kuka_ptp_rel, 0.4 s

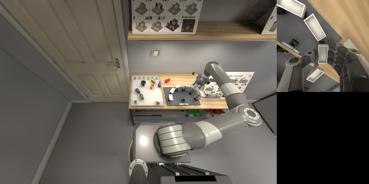R joints 81 90 88 81 121 -104 -98, 559 -428 129, 4 -4 -100, 65 -76 5, 28, tips 0 -27 176, 30 25 178, 0 25 177, -30 25 178. Torso joints 873. Base. Camera 10 156 889, 55 -1 -84, -1 -100 0

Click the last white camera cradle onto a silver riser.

PTP_REL {A1 -0.27, A2 -0.12, A3 -0.03, A4 -0.65, A5 0.76, A6 -0.47, A7 -0.20}
GRIP(42.3)
SET_thumb({thumb_x 0.0, thumb_y -6.2, thumb_z 0.5})
SET_index({index_x 0.0, index_y 5.7, index_z 0.1})
SET_middle({middle_x 0.0, middle_y 7.4, middle_z 0.2})
SET_ring({ring_x 0.0, ring_y 5.7, ring_z 0.1})
